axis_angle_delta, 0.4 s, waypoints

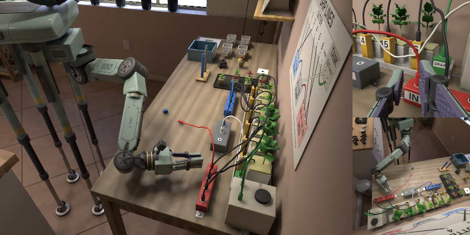R 709 -540 76, 99 6 -9, 6 -100 3, 21. Base. Camera 610 -1104 724, 4 78 -63, 100 -6 -1

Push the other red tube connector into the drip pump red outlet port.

position: -3.1 8.2 1.6; rotation: 0.00 1.00 -0.10 33.1
base: 0.0 0.1 0.0
